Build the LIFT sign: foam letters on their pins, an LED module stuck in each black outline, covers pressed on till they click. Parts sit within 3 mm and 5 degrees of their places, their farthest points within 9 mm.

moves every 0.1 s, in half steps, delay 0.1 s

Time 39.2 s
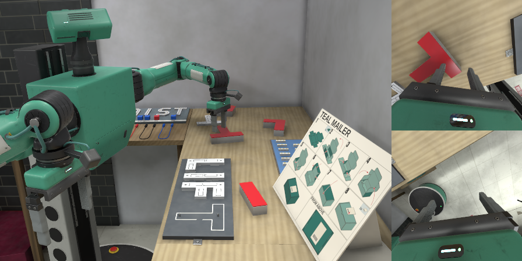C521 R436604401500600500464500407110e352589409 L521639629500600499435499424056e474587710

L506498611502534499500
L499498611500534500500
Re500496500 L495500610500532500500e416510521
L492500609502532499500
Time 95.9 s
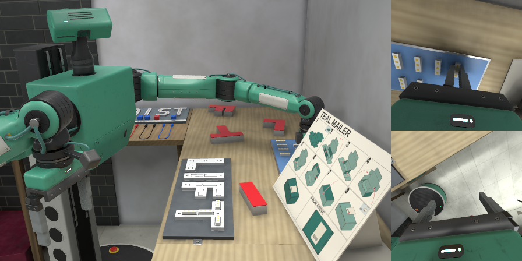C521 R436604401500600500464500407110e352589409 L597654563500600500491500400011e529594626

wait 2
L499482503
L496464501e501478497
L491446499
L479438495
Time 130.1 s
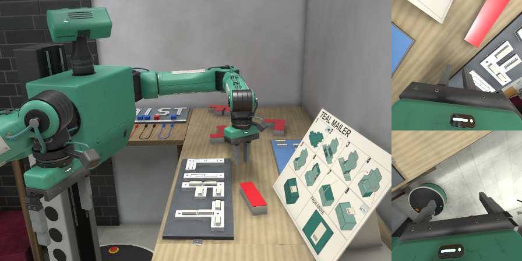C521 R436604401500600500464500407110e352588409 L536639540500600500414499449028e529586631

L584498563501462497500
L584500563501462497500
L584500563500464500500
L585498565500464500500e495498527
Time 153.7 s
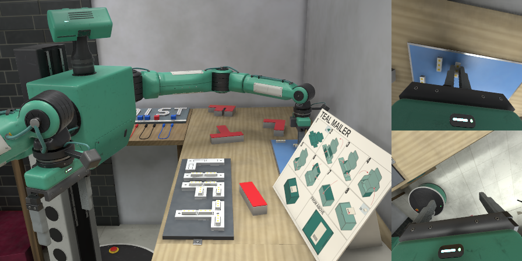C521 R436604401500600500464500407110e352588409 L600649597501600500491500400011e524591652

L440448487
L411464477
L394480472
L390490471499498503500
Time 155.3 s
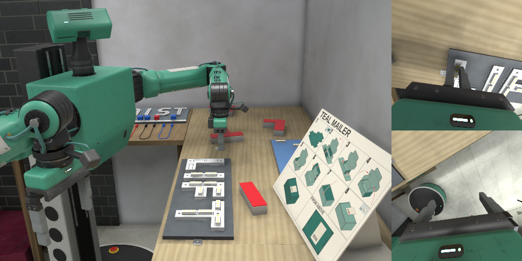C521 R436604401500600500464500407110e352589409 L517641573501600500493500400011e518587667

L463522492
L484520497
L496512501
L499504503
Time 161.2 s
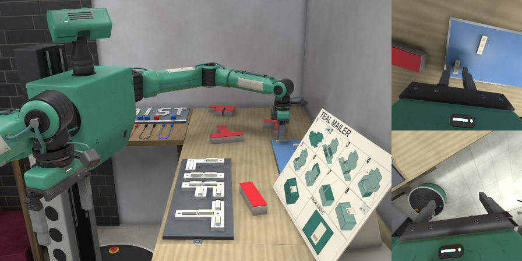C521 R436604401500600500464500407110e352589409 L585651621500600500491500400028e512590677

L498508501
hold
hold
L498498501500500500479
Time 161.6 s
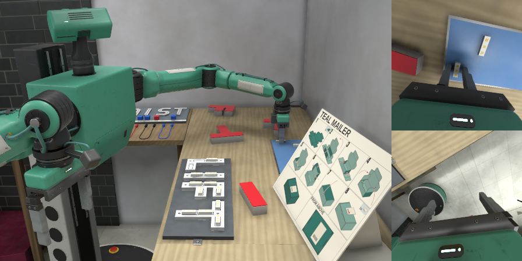C521 R436604401500600500464500407110e352589409 L585654621500600500491500400028e512591677

hold
hold
hold
hold
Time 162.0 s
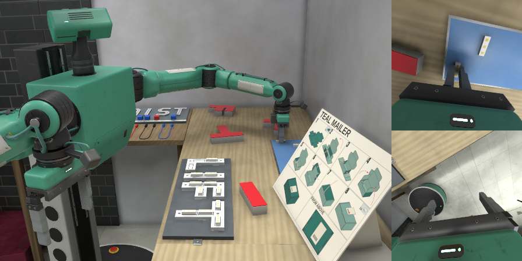C521 R436604401500600500464500407110e352589409 L585654621500600500491500400011e512591677

hold
L499482503
L496464501
L490446497
L480438490
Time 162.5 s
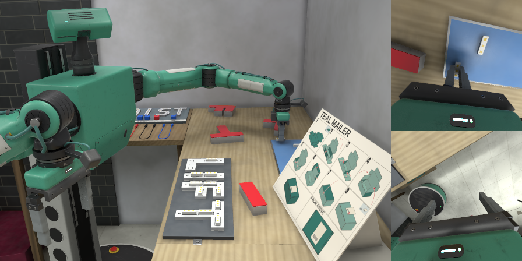C521 R436604401500600500464500407110e352589409 L585651621500600500491500400011e511590678

L451448475e492478513
L424464459
L408480452500500500500
L403488450
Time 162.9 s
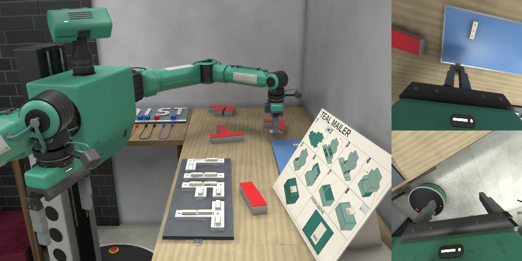C521 R436604401500600500464500407110e352588409 L576640616500600500491500400011e509586681

L403496448
L403498448
L403500448e501498502
L403500448498498501500e504496494
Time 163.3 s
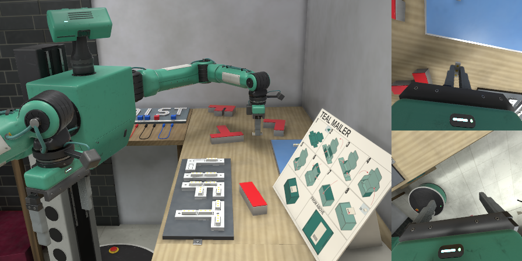C521 R436604401500600500464500407110e352588409 L556639605501600500491500400011e507587684

L402498446e509498488
L402500446e515502482
L403500448e519502476
L403500448e521498469
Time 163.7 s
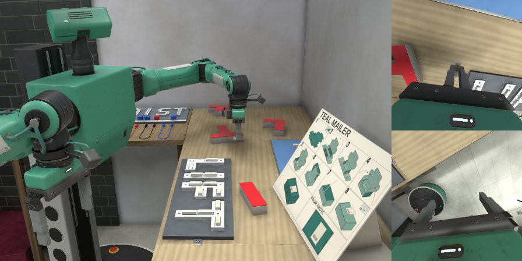C521 R436604401500600500464500407110e352588409 L535639593501600500492500400011e508586682

L403500448
L403502450
L408508452500498500500
L414514454
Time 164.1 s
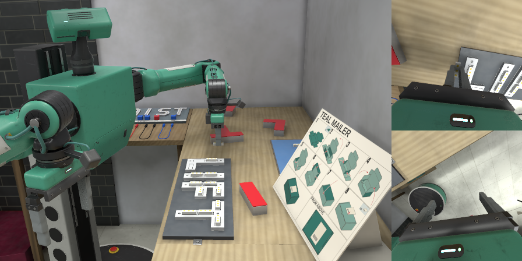C521 R436604401500600500464500407110e352588409 L515639582501600500492500400011e514586675

L430520464
L448522474
L472522487
L488518496
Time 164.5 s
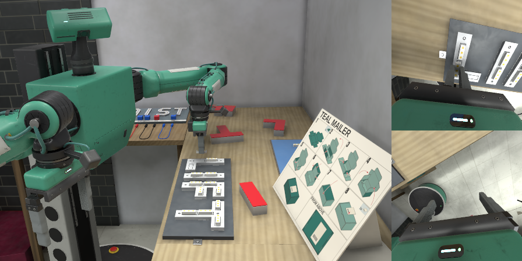C521 R436604401500600500464500407110e352588409 L499643573501600500493500400011e520588664

L496512501
hold
hold
hold
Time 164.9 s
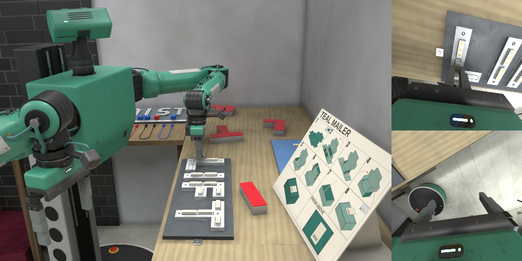C521 R436604401500600500464500407110e352588409 L498646573500600500493500400011e520590663

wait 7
L498512501e501500497
L497522499
L498524501
L498518501
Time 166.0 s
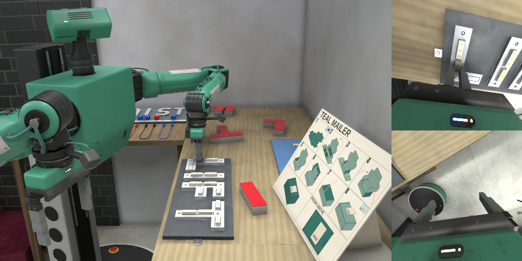C521 R436604401500600500464500407110e352588409 L498649572500600500493500400011e520590662

L499508503
L499506503
hold
hold
L499504503500498500512
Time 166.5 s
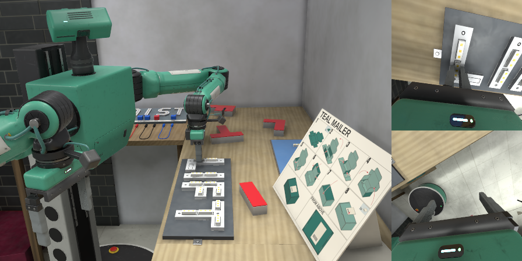C521 R436604401500600500464500407110e352588409 L498650572500600500493500400011e520592662

L499500503
hold
hold
hold
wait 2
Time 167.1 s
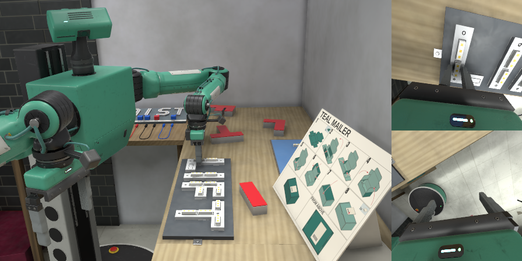C521 R436604401500600500464500407110e352588409 L498650572500600500493500400023e520592662

L499480503
L503464503
L525454510
L552456522500502500505
L579466531
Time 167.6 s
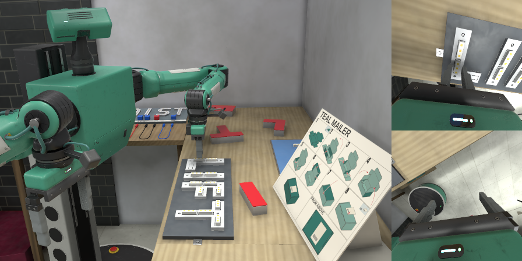C521 R436604401500600500464501407110e352588409 L500644573500600500494500400023e520589663

L598478537
L606488541
L608496540e483496529
L607500538e488496519
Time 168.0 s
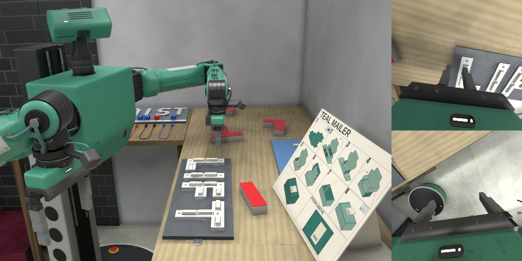C521 R436604401500600500464500407110e352588409 L520639580500600500493500400028e515587673

L607500538e493500511
L606500541500502500500e498502505
L606500541
L607500538
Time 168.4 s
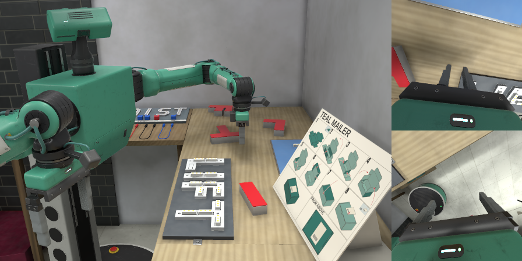C521 R436604401500600500464500407110e352588409 L543639588499600500492500400028e513586676

L607500538
L607500538
L607500538e518496472
L606502536499502498500e522496467
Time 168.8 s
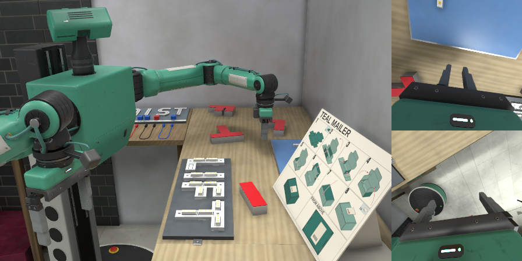C521 R436604401500600500464500407110e352588409 L566639596499600500492500400028e514587673

L606502536e524500460
L602510536e527504452
L594516532e529504445
L575526526
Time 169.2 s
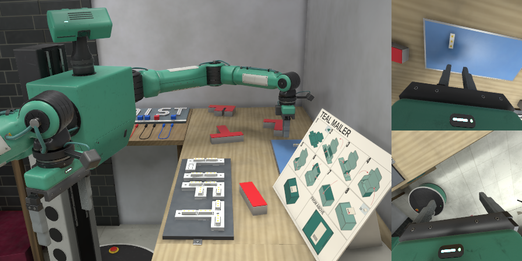C521 R436604401500600500464500407110e352589409 L589640604499600499491499400028e519587666

L553532517
L527530510
L507524502
L498514501
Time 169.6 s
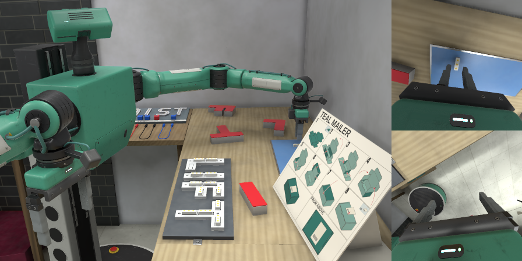C521 R436604401500600500464500407110e352589409 L601647609499600499491499400028e522589658

hold
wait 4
L498498501
hold
hold
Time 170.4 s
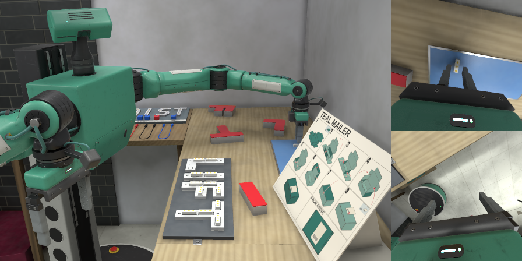C521 R436604401500600500464500407110e352589409 L601649608500600500491500400028e522590658

L498512501
L498526501
L498528501
L498520501
hold
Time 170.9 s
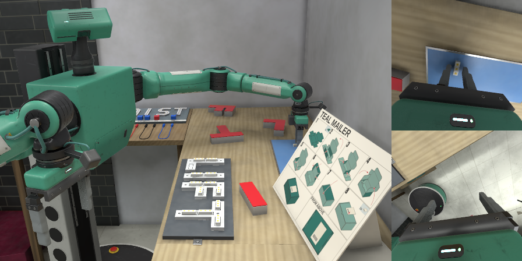C521 R436604401500600500464500407110e352589409 L601653608500600500491500400028e522592658

L498502501
L498498501500500500479
hold
hold
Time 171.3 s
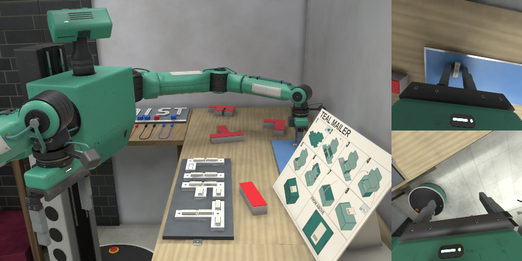C521 R436604401500600500464500407110e352589409 L601654608500600500491500400027e522592658

hold
hold
hold
L498480501
L498462501500502500500
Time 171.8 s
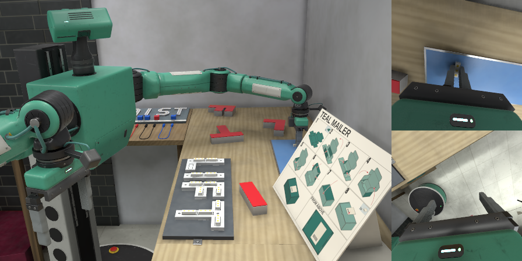C521 R436604401500600500464500407110e352589409 L601654608500600500491500400011e522592658

L489444498500506500500
L474440492500512500500e495470515
L446450481500524500500
L421464469500534500500
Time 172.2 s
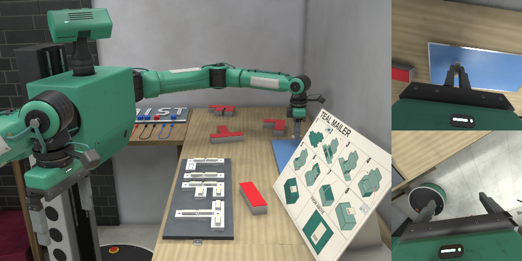C521 R436604401500600500464500407110e352589409 L597643607500600500484500401011e521588660

L406480462500538500500
L401490461501538502500
L401496461501538502500
L402498459499538503500
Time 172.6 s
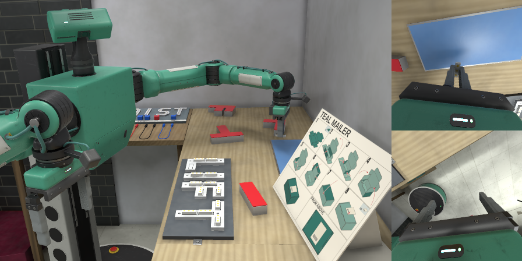C521 R436604401500600500464500407110e352589409 L578639598501600500458501409011e517586668

L402500459498540501500e492500513
L400502459500540500500e494496508
L400500459501538502500e498500505
L400500459501538502500e502504499
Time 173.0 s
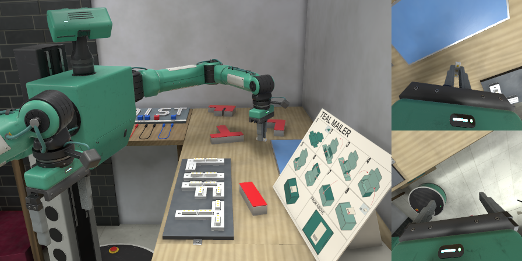C521 R436604401500600500464500407110e352588409 L557639589501600500434501425011e515586672

L403500460499538503500e504502494
L403500460499538503500e505498490
L400500459500538500500
L400500459500540500500
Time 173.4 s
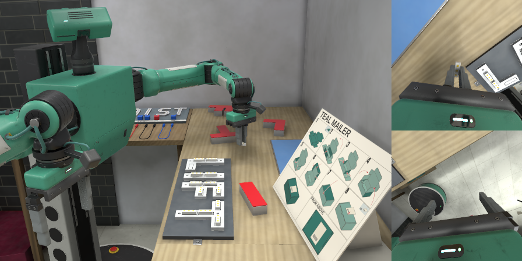C521 R436604401500600500464500407110e352588409 L536639580500600500416500447011e516586671

L403500460501540502500
L403500460501538502500
L403500460498538501500
L403502460498538501500e524500449
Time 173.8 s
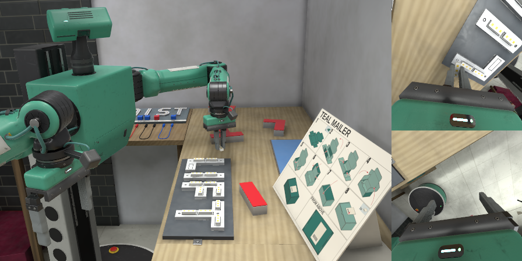C521 R436604401500600500464500407110e352588409 L515639571501600500404501473011e519586665

L406506462500536500500e525500440
L411512464500536500500e527502433
L425520469501530502500
L443522478499520503500
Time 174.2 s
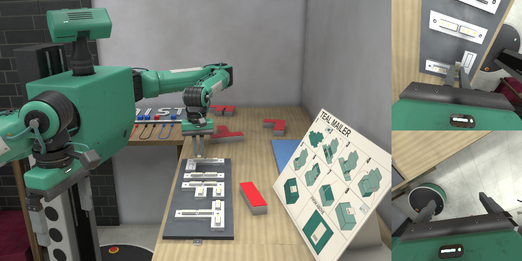C521 R436604401500600500464500407110e352588409 L496641563501600500400501500011e524586652

L466522489498510501500
L484518497
L496512501
L500504500500500500500
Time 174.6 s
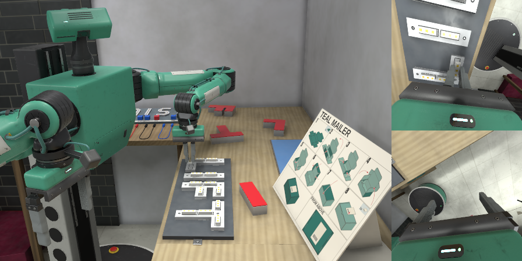C521 R436604401500600500464500407110e352588409 L490646560500600500400500507011e526589645

L501500502
hold
hold
hold
hold
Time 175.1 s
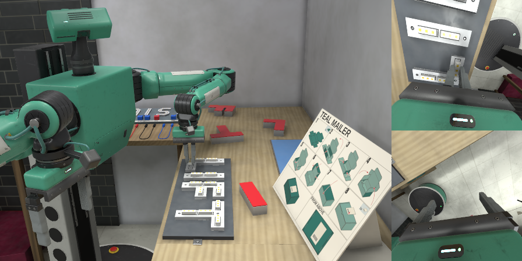C521 R436604401500600500464500407110e352588409 L490646560500600500400500507011e526590645

L499510503
L499520504
L499522504
L501516502
L499508503
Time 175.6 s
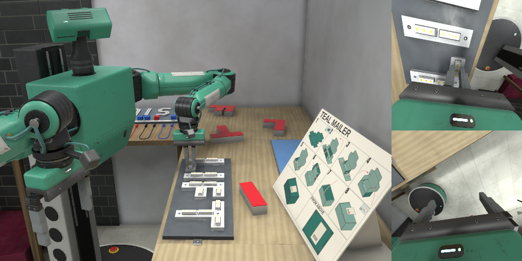C521 R436604401500600500464500407110e352588409 L490650561500600500400500507011e526592646

hold
hold
L499502503500500500512
L499500503
L500498500
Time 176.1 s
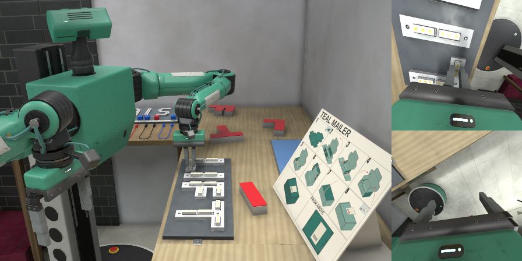C521 R436604401500600500464500407110e352588409 L490650561500600500400500507017e526592646

hold
hold
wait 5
L499500504
hold
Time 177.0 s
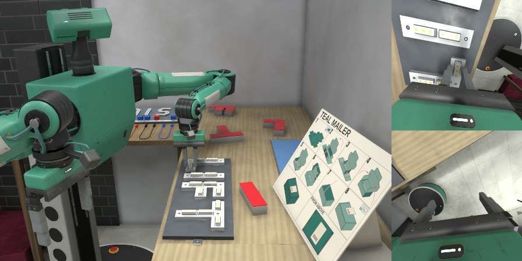C521 R436604401500600500464500407110e352588409 L490650560500600500400500507023e526592645

hold
hold
L499482503
L502464506
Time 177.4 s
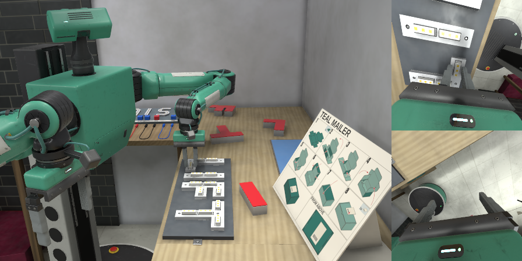C521 R436604401500600500464500407110e352588409 L490650561500600500400500507023e526592646

L516456522500494500500
L536456542500488500540
L556464563500482500540
L568476578500478500540
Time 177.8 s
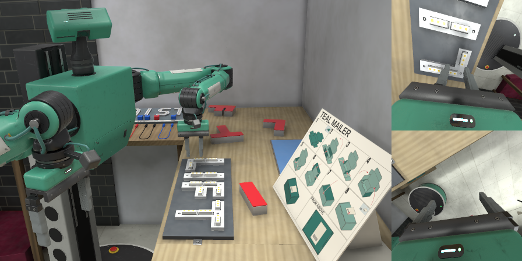C521 R436604401500600501464501407110e352588409 L496641566500600500400500501046e524588652

L570486588500478500540e446492604
L568492590500478500534e442494604
L567496591500478500500e439496590
L563498592500478500500
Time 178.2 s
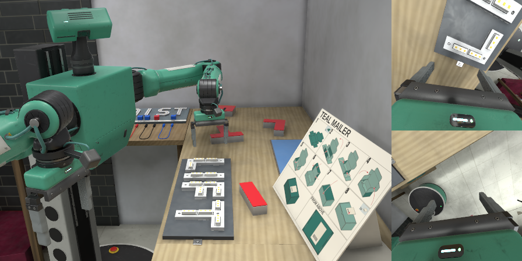C521 R436604401500600500464501407110e352588409 L511638585500600500401500484110e513586675

L560498595499476498500
L557498599501476497500
L553498600502478499500
L551498601500478500500
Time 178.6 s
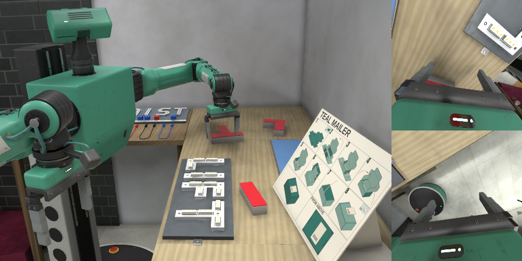C521 R436604401500600500464500407110e352588409 L525638608500600500406500466110e495587696

L547498602500478500500
L542498604502478499500
L536498606502476499500
L532498607500476500500
